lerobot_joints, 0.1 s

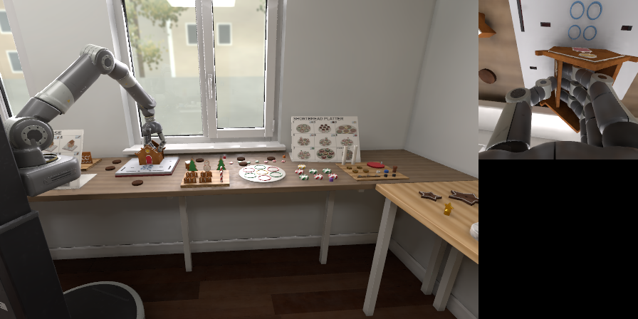R joints 15 44 21 87 -42 61 -112, 687 -32 100, 3 -9 -100, -38 92 -10, 1, tips 0 -13 175, 30 11 178, 0 11 177, -30 11 177. Torso joints 765. Base. Camera -480 -961 505, 90 31 -32, 32 -95 -1
{"j1.pos": 15.3, "j2.pos": 43.7, "j3.pos": 21.4, "j4.pos": 87.3, "j5.pos": -42.0, "j6.pos": 60.7, "j7.pos": -112.1, "grip.pos": 0, "thumb_x.pos": 0.0, "thumb_y.pos": -12.7, "thumb_z.pos": 175.5, "index_x.pos": 30.3, "index_y.pos": 10.9, "index_z.pos": 178.3, "middle_x.pos": 0.0, "middle_y.pos": 11.2, "middle_z.pos": 177.5, "ring_x.pos": -30.3, "ring_y.pos": 11.0, "ring_z.pos": 177.5, "t1.pos": 764.8, "forward.pos": 0.0, "left.pos": 0.0, "turn_left.pos": 0.0}

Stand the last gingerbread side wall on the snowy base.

{"j1.pos": 18.4, "j2.pos": 45.9, "j3.pos": 23.5, "j4.pos": 84.1, "j5.pos": -39.6, "j6.pos": 63.7, "j7.pos": -117.7, "grip.pos": 0, "thumb_x.pos": 0.0, "thumb_y.pos": 5.8, "thumb_z.pos": 166.5, "index_x.pos": 30.3, "index_y.pos": 0.5, "index_z.pos": 174.4, "middle_x.pos": 0.0, "middle_y.pos": 2.6, "middle_z.pos": 174.2, "ring_x.pos": -30.3, "ring_y.pos": 0.7, "ring_z.pos": 173.1, "t1.pos": 764.7, "forward.pos": 0.0, "left.pos": 0.0, "turn_left.pos": 0.0}
